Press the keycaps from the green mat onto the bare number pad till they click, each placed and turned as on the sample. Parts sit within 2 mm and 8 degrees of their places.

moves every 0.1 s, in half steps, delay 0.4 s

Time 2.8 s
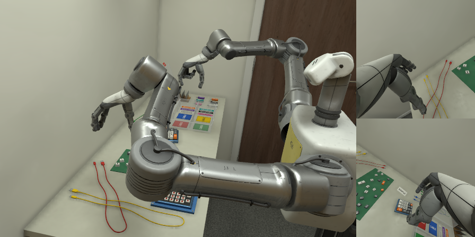C523 R521593572500600500402500522043t512509633i516588631m507547580r490543571e633551583 L457603467500600500598500478104t509510633i525388635m506387635r489387631e494581377

R505498497t500503500
Rt499502503i502490497m500500498r500501499
Rt499493502i500499500m500501500r500501500
Rt500497499i500500501m500500501
R505496497t500500498m500500501 L503496496
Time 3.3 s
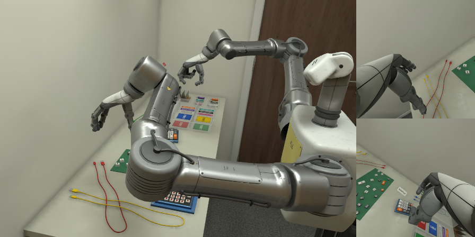C523 R521593572500600500402500522024t515523622i517579623m507547580r490543571e633551583 L457604467500600500598500478104t509510633i525388635m506387635r489387631e494581377

R504490499t501503498e499488496 L503490496e500494502
R504482499t501504499e499478496 L502482498e500486502
R505472497t501509498i501492498m500500499r500500499e498468498 L500472498e500476502
R505464497t501519495i503481493m500500497r500500497e498462500 L500466498e500468502
R505458497t500501500i500501500m501500500r500499500e498456498 L503458496e500462502
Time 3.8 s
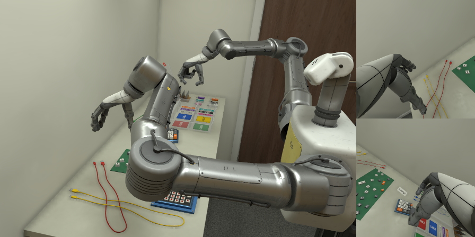C523 R521593572500600500402500522025t515521623i517577624m507547581r490544571e633551583 L457603467500600500598500478104t509510633i525388635m506387635r489387631e494581377

R504452499m500500501e499450496 L503452496e499458504
R504444499e497446494 L503444496e499452504
R504444499e497446494 L502446498e499454504
R505452497e497452495 L502452498e499458504
R503460496e498456498 L500460498e500464502
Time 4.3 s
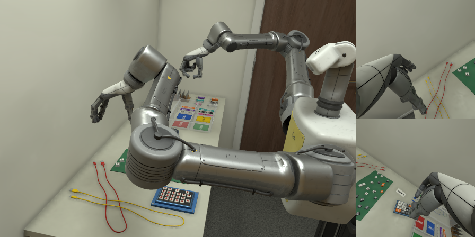C523 R521586572500600500402500522005t517535620i519565620m507547578r490544569e634543582 L457596467500600500598500478104t509510633i525388635m506387635r489387631e494574377

R502460498e496456497 L501460496e500464502
R504460499e498456498 L503462496e500464502
R505458497e498456500 L503460496e500462502
R505456497e498454500 L503456496e500460502
R504454499e496452497 L503452496e500456502
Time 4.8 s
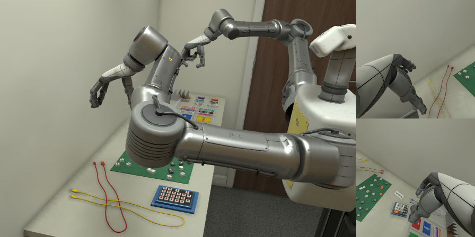C523 R521572572500600500402500522019t516526622i517576623m507547580r490543571e634531582 L457582467500600500598500478104t509510633i525388635m506387635r489387631e494562377

R504454499e496452497 L502456498e500458502
R505452497e496450497 L502454498e499458504
R505454497e498450498 L502456498e500458502
R505454497e498450498 L501454496e500458502
R505454497e496450497 L501452496e500458502
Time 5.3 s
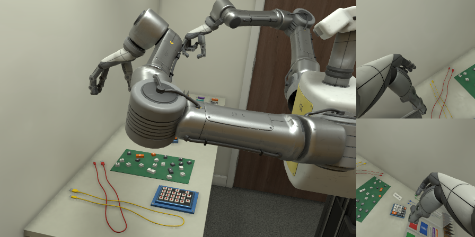C523 R521561572500600500402500522019t516526622i517576623m507547580r490543571e634521582 L457571467500600500598500478104t509510633i525388635m506387635r489387631e494551377

R505454497e496450497 L503454496e500458502
R504454499e496450497 L503456496e500458502
R504454499e496452497 L503456496e500458502
R505454497e496450497 L502452498e499456504
R505454497e496450497 L502454498e499458504
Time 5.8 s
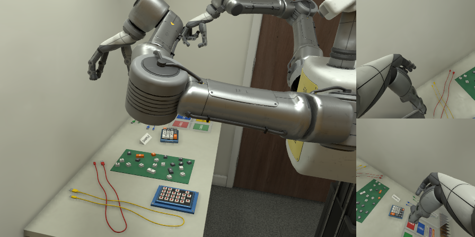C523 R521549572500600500402500522019t516526622i517576623m507547580r490543571e634509582 L457559467500600500598500478104t509510633i525388635m506387635r489387631e494539377

R505452497e496450497 L503452496e500456502
R505452497e497450495 L503452496e500456502
R505456497e496452497 L503456496e500460502
R504456499e496452497 L503458496e499460504
R504456499e498452498 L503456496e500460502
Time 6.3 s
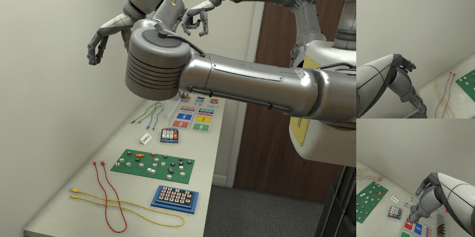C523 R521538572500600500402500522019t516526622i517576623m507547580r490543571e634497582 L457548467500600500598500478104t509510633i525388635m506387635r489387631e494528377

R505454497e499452496 L502454498e499458504
R505456497e496454497 L502456498e499460504
R505464497e496456499 L503464496e500464502
R505472497e498462502 L503472496e498470500
R505480497e498472500 L501480496e498480502
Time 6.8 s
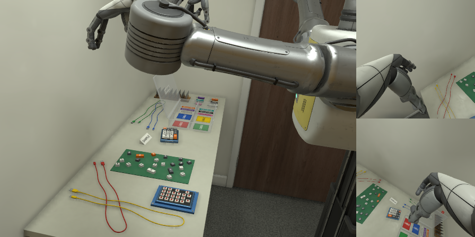C523 R521526572500600500402500522019t516526622i517576623m507547580r490543571e634486582 L457537467500600500598500478104t509510633i525388635m506387635r489387631e494516377

Le500490502
hold
hold
hold
hold
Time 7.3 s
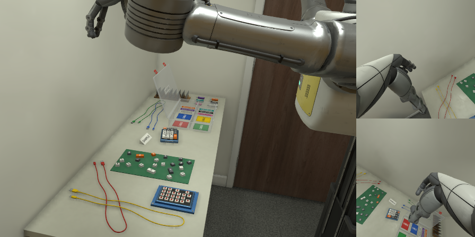C523 R521519572500600500402500522019t516526622i517576623m507547580r490543571e634477583 L457529467500600500598500478104t509510633i525388635m506387635r489387631e494507376

R506496497 B500500504
B500501513
B500502526
B500503538
B500504549
B500505558
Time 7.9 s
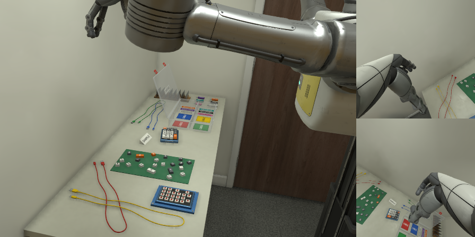C523 R520519572500600500402500521019t516526622i517576623m507547580r490543571e633477583 L457529466500600500598500479104t509510633i525388635m506387635r489387631e494507376

B500506567
B499506574
B499506578
B499506579
B500506580
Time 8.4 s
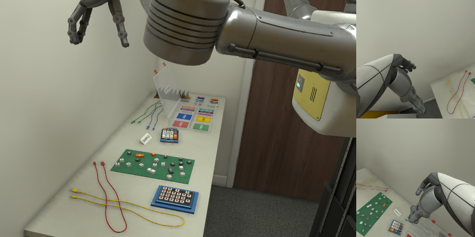C523 R499519550500600500400500505019t516526622i517576623m507547580r490543571e612476581 L454529436500600500600500495104t509510633i525388635m506387635r489387631e504507356

B500506579
B500506575
B500506568
B500505560
B499504552
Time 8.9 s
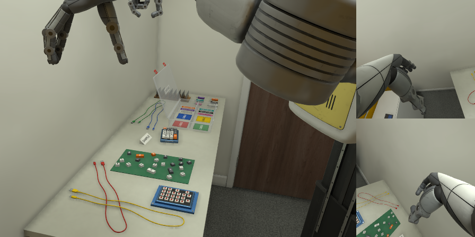C523 R472519507500600500403500476019t516526622i517576623m507547580r490543571e573477569 L462529385500600500597500524104t509510633i525388635m506387635r489387631e532507323

B499503541
B500502529
B500501516
hold
hold
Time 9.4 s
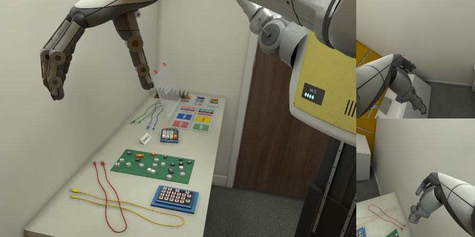C523 R460519469500600500411500455019t516526622i517576623m507547580r490543571e543477550 L478529347500600500589500545104t509510633i525388635m506387635r489387631e561507302

hold
hold
hold
hold
L504498499
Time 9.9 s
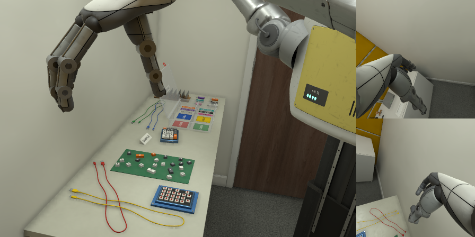C523 R459519462500600500412500452019t516526622i517576623m507547580r490543571e537477545 L481529341500600500587500548104t509510633i525388635m506387635r489387631e569507298

hold
hold
R504500503
R499508506500502500500
R488524512498506500500e485520504
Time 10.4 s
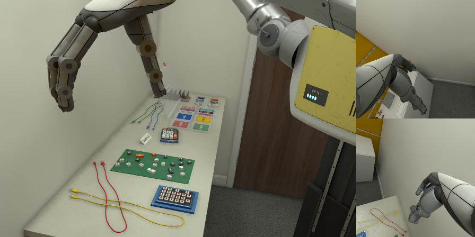C523 R459519462500600500412500452019t516526622i517576623m507547580r490543571e537477545 L481529341500600500587500548104t509510633i525388635m506387635r489387631e569507298

R473544520496508499500e474544511
R459570533496512499500e468564516
R449594547496518497500e469580522
R449616560494524497500
R456636571494528499500
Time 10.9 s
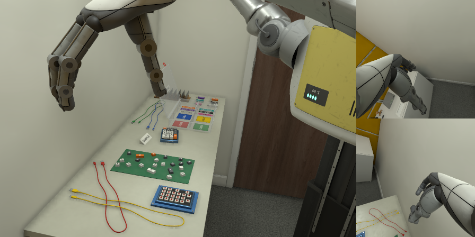C523 R458521463501600499412500453019t516526622i517576623m507547580r490543571e536479546 L481529342500600500588500548104t509510633i525388635m506387635r489387631e569507298

R466658584496532499500
R479672594496536499500e514638530
R498682603498540498500e534648531 Le498502502
R519686612500542498500e555654528
R539680612504542499500e572642522
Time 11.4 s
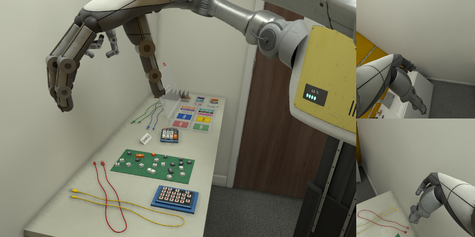C523 R444548476503600494405501469019t516526622i517576623m507547580r490543571e528504552 L481529342500600500587500548104t509510633i525388635m506387635r489387631e569507298

R559670611506540499500e585628516
R574654603508538499500e594614509
R584636595508536499500e594596503
R584614580510532499500
R576588565510524499500
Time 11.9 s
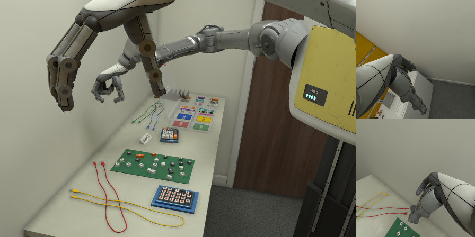C523 R445599506502600492400503508019t516526622i517576623m507547580r490543571e540540561 L481529342500600500588500548104t509510633i525388635m506387635r489387631e569507298

R562564549508518501500
R542540532504512501500
R522518515502506500500
hold
hold
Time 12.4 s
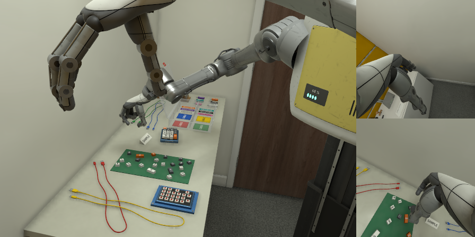C523 R464629528502600498406502535019t516526622i517576623m507547580r490543571e564563562 L481529342500600500587500548104t509510633i525388635m506387635r489387631e569507298

hold
L504498499
hold
hold
R504496499
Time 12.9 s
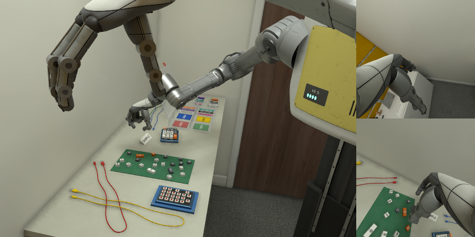C523 R468633531501600499408502538019t516526622i517576623m507547580r490543571e570566561 L481529342500600500587500548104t509510633i525388635m506387635r489387631e569507298

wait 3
R502510498
R500524498
R498548498
R498568498500500500500
R498584500
R496588497e493552467
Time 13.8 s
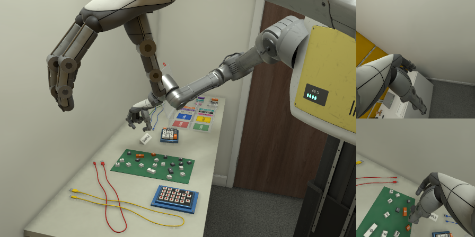C523 R468635531501600499408502538019t516526622i517576623m507547580r490543571e570567561 L481529342500600500587500548104t509510633i525388635m506387635r489387631e569507298

R498586498
R502578498
R504556499
R502534498
R502516500
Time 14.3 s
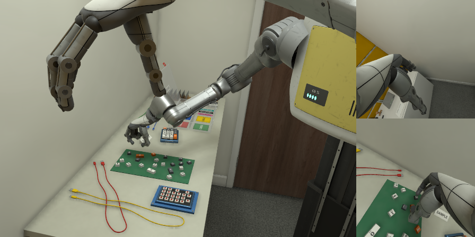C523 R467653531502600499408502538019t516526622i517576623m507547580r490543571e569578555 L481529342500600500588500548104t509510633i525388635m506387635r489387631e569507298

hold
hold
hold
R504498499502500502500
R505504497503500506500
